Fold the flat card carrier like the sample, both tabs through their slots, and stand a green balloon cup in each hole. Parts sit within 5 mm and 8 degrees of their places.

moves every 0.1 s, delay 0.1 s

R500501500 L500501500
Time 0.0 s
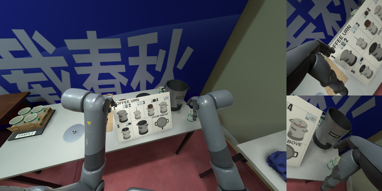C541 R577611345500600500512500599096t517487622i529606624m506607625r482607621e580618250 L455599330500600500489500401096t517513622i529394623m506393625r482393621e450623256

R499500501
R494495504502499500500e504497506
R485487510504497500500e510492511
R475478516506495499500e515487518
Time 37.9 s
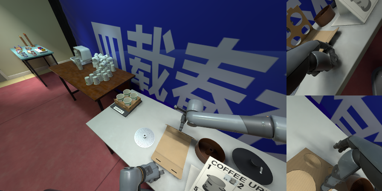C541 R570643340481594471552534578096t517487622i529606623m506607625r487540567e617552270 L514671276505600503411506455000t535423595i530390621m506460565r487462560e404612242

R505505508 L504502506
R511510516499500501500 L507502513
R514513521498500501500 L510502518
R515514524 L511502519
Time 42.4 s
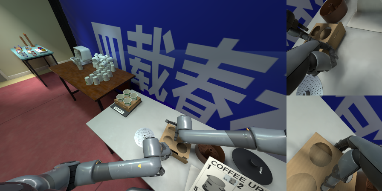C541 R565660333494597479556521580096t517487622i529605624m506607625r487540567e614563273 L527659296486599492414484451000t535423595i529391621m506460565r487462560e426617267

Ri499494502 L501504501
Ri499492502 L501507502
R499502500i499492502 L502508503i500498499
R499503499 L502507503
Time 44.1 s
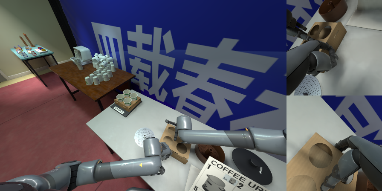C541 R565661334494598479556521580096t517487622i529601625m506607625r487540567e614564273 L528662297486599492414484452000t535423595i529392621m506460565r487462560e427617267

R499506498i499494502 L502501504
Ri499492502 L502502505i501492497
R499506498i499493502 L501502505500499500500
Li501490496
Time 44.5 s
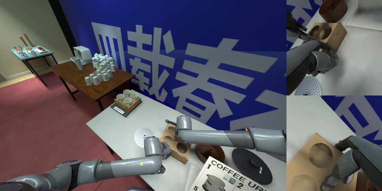C541 R565661334494598479556521580096t517487622i529602625m506607625r487540567e614564274 L529662298486599492414484452000t535423595i529394622m506460565r487462560e428617268

hold
Rt501501500i499493501 L501501504i501489495
hold
L501502504
L500502503502499499500
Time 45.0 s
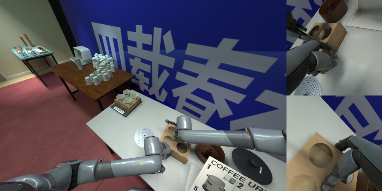C541 R565661334494598479556521580096t517488622i529601624m506607625r487540567e614564274 L529662298487599492413484452000t535423595i529394621m506460565r487462560e428617268

Ri499493502 L499503501504499498500
Ri499492503 L499504500505498498500i501488495
Rt501500499i499491502 L499503500505498497500
Rt501498499i499489503 L500503500505499497500i501489496
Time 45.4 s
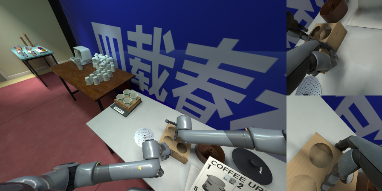C541 R565661334494598479556521580096t517487621i529602625m506607625r487540567e614564274 L528663298489599497413489451000t535423595i529391621m506460565r487462560e426617266

Rt501497498i499489502 L500503500505499497500
Rt501496498 Li501489496
Li501489495
Rt500501502i499492502
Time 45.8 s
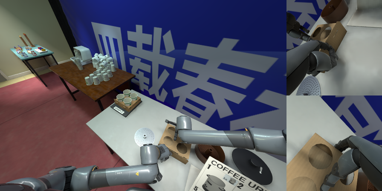C541 R565661334494598480556520580096t518484619i528598625m506607625r487540567e614564274 L528664297493600502413495451000t535423595i530389621m506460565r487462560e423618263

Rt499503503i499492502 Li501489494
hold
Rt500505502i499493501
R499505497t500505502i499493501 Li501491495
R499504497500500500500t500506502i499494501 Li501492496
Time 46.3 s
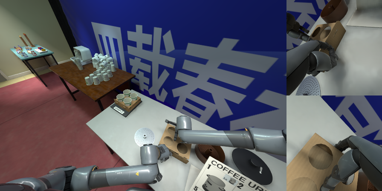C541 R565661334494598479556521580096t517484621i528599625m506607625r487540567e614564274 L528664297492600502413494451000t535423595i530387620m506460565r487462560e423618263

R499504497501500499500t500506502 L501499503i501493496
Rt500506502 Li501494497
R499503498501499499500i499492502 L501499502i501495498
L500500500i500496498
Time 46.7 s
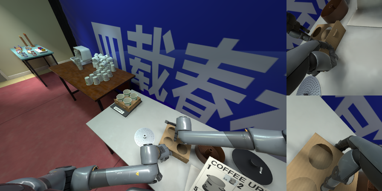C541 R565661334495598480556519580096t517487622i528599625m506607625r487540567e614565273 L528664297492600502413494451000t535423595i530385619m506460565r487462560e423618263

Li500497499
L500500500
L500500500i500499499
Li500498499
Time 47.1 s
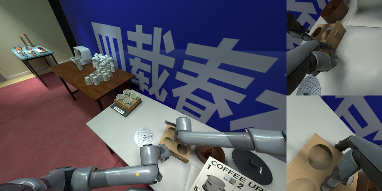C541 R565661334495598481556519581096t517487622i528597626m506607625r487540567e614565273 L528663297492600502413495451000t535423595i530385619m506460565r487462560e423618262

Ri500496501 Li500499499
Li500501500
L500501501
L501500504498500501500i500502501
Ri500497501 L503500506497500502500
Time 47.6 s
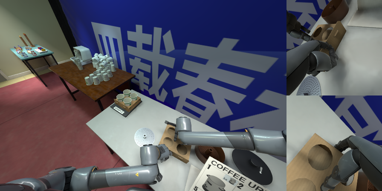C541 R565661334495598481556519581096t517487622i528598626m506607625r487540567e614565273 L528663297493600503413495450000t535423595i530387619m506460565r487462560e423618262

Rt501504501i500497500 L504499507497499502500i500502501
Ri500498500 L503500507497499502500
Ri500498500 L503501507
Ri500496501 L503502506
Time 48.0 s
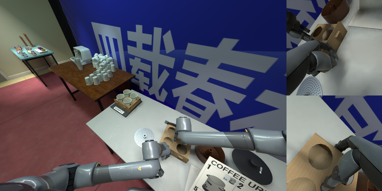C541 R565661334495598481556519581096t517488622i528599625m506607625r487540567e614565273 L529662299490600498413491451000t535423595i529392621m506460565r487462560e426618266

Ri499494502 L501502505i501495498
Rt500502501
Rt500501501i499494502
Ri499494501 Li501492497
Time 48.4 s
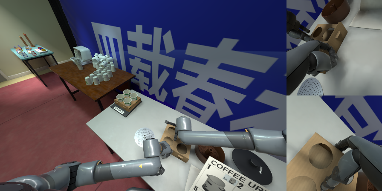C541 R565661334495598481556519581096t517489622i529602625m506607625r487540567e614565273 L530662300490600498413490451000t535423595i529395622m506460565r487462560e427617266

Rt500501500i499495501
Li501491496
R498503497500500500500t500501500i500496501 Li501490496
Ri500497500 Li501488496
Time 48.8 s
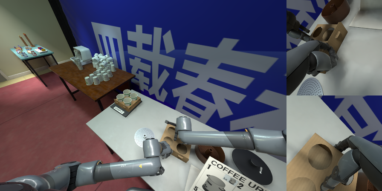C541 R565661334495598481556518581096t517488622i529602625m506607625r487540567e614565273 L530662300490600497413490452000t535423595i529395622m506460565r487462560e426617266

Rt499501500i500498500 Li501488496
Ri500498500 Li501488495
Ri500498500 Li501489495
Ri500499500 L501502503i501489495
Ri500499500 Li501487494
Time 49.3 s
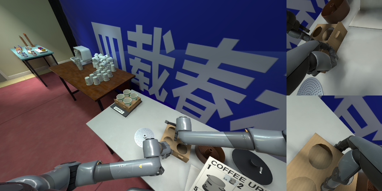C541 R565661334495598481556518581096t517488622i529603624m506607625r487540567e614565273 L530662300490599497413490452000t535423595i529393622m506460565r487462560e426617266

Rt500500499i500499500
Rt500501499i500499500 Li501487494
Rt501502500
Rt501504502
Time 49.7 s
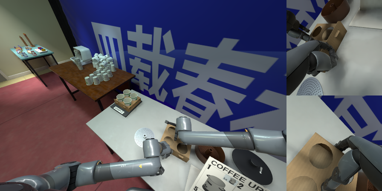C541 R565661334495598481556518581096t517489621i529606624m506607625r487540567e614565273 L530663300490599497413490452000t535423595i529391620m506460565r487462560e426617266

Rt501504502i500498501
hold
hold
Rt501501500
Li501490496
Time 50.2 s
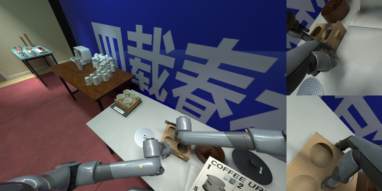C541 R565661334495598481556519581096t517492623i529608623m506607625r487540567e614565273 L530663300490599497413490451000t535423595i530389620m506460565r487462560e427617266

Ri499495502
Rt502500500 Li501491496
L501500502500499500500i501491496
Ri499494502 Li501491495
Ri499493502 Li501491495
Li501490495
Li501493496
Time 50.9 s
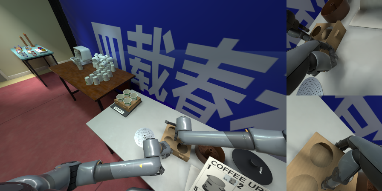C541 R565661334495598481556519581096t517492622i529607623m506607625r487540567e614565273 L530663300490599497413489452000t535423595i530388620m506460565r487462560e427617266

Li501493496
Ri499494502 Li501494496
hold
Li501494497
hold
Rt502501500i499493502 Li501494498
Ri499492502
Ri499491502
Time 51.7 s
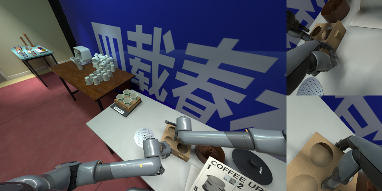C541 R565661334495598481556519581096t517492622i529605623m506607625r487540567e614565273 L530663300490599497413489451000t535423595i530388620m506460565r487462560e427617266

Rt503500501 Li501495498
Ri499490503
Ri499489503 L500501502
Rt502501500i499488503
Ri499487503 L501501503
L502501505i501494497
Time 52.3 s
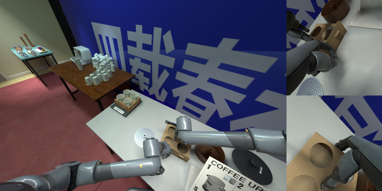C541 R565661334495598481556519581096t518491623i529603624m506607625r487540567e614564273 L530663300490599497413490452000t535423595i530390621m506460565r487462560e427617266

Rt502501500 L502501506i501494497
L502502507
Li501491496
L500502505
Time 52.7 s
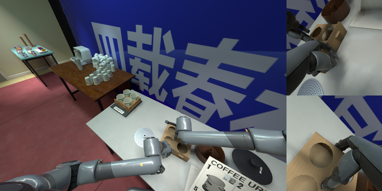C541 R565661334495598481556518581096t518491622i529603624m506607625r487540567e614565273 L531662301490599497413490452000t535423595i529393622m506460565r487462560e427617267

Rt501501500 L498502502i501489495
L496502498
L495501494i501489496
L495501492i501492497
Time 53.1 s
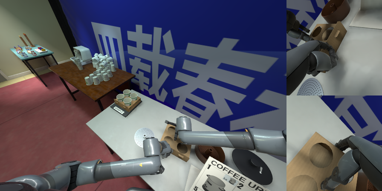C541 R565661334495598481556519581096t518490622i529602624m506607625r487540567e613565273 L530663300490599497413490452000t535423595i529390620m506460565r487462560e426617266

L497500493i501493497
R499503499 L499500497
hold
Rt500502500 Li500497499
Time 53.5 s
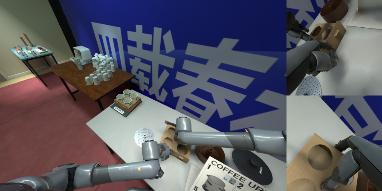C541 R565661334495598481556519581096t518490622i528597626m506607625r487540567e614565273 L528662297490599497413490451000t535423595i530385618m506460565r487462560e425618265

Li500498499
Ri499494501 Li500499500
Rt500502501
Ri499495501 Li500501500
Li500500499
Li500500499
Li500502501
Ri500496501 Li500501501
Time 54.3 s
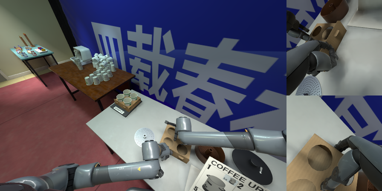C541 R565661334495598481556519581096t518490622i528596626m506607625r487540567e614565273 L528662298490599497414490451000t535423595i530387619m506460565r487462560e425618265

Rt499502500 Li500501501
Ri500497500 Li500502501
hold
Ri500498500 Li500502501
hold
Ri500497501
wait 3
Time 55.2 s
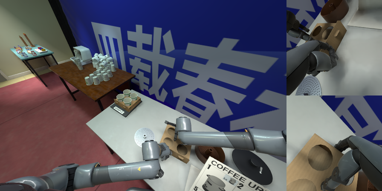C541 R564661334495598481556519581096t517490621i528597626m506607625r487540567e614565273 L528662297490599497414490451000t535423595i530390621m506460565r487462560e425618265

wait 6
Ri500497501
hold
Ri500498501
hold
Ri500498500
Ri500498500
Ri500500499
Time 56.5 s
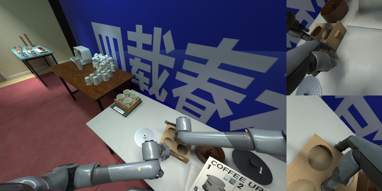C541 R564661334495598481556519581096t517490621i528598626m506607625r487540567e614565273 L528662297490599497414490451000t535423595i530390621m506460565r487462560e425618265

hold
Ri500501500
Ri500503500
Ri501506499
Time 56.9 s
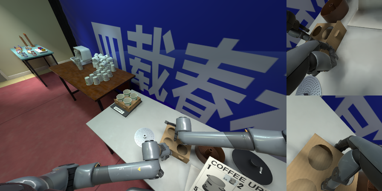C541 R564661333495598480556519581096t517490622i528599625m506607625r487540567e614565273 L528662298490599497414490451000t535423595i530390621m506460565r487462560e425618265

Ri501506499
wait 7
Rt500501501
hold
hold
hold
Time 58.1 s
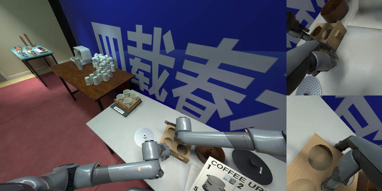C541 R564661333495598480556519581096t517490622i529604624m506607625r487540567e614565273 L528662297490599497414490451000t535423595i530390621m506460565r487462560e425618265

hold
hold
Rt501502500
hold
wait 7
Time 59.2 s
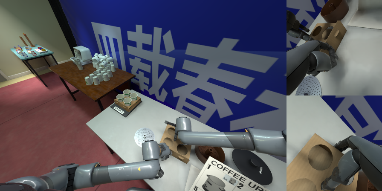C541 R564661333495598480556519581096t518490622i529604624m506607625r487540567e614565273 L528662298490599497414490451000t535423595i530390621m506460565r487462560e425618265

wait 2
R502495503 L498491496
R504487506e502487501 L495480494
R504478508t499499500 L493470503
R505473510501501499500t499500501i500499500m500497500 L491465516
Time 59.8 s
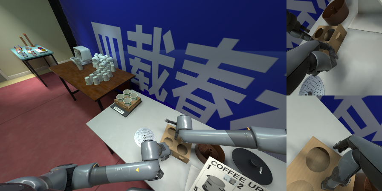C541 R565657335495598481556519581096t518492622i529604624m506607625r487540567e614563273 L527656296490599497414490451000t535423595i530390621m506460565r487462560e424617264

R508474518502503499500t499497500i500501500m500499500 L489473532500500499500
R511478526503504499500t500499501i500501500m500498500 L486484545
R513483531503505498500t500498500 L484490551500500498500
R514485534504506498500t500501500i500501500 L484491551
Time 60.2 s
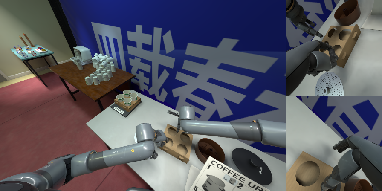C541 R569646344496599484560515579096t517489622i529604624m506605625r487540567e615557273 L522645312491600497413491451000t535423595i530390621m506460565r487462560e421613271

R514485535505506498500t500501500e493492510 L483492551501501498500
R515485535505507498500i500498501m500498500 L483493550
R514485535504507498500t500501500i500499500 L482495550501500498500
R515486534504506498500t500502501i500499500m500498500 L482496551
